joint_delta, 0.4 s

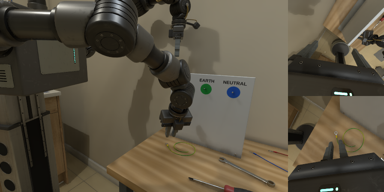R joints 93 -3 -128 63 -33 34 -120, 574 53 77, -16 41 -90, 93 37 0, 18. L joints 132 20 -124 77 -84 41 137, 578 259 404, 0 0 -100, 0 -100 0, 110. Torso joints 755. Base. Camera 588 -547 375, -21 95 -23, 98 21 2

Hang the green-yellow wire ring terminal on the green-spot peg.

R469484497476507482508500 B500500500
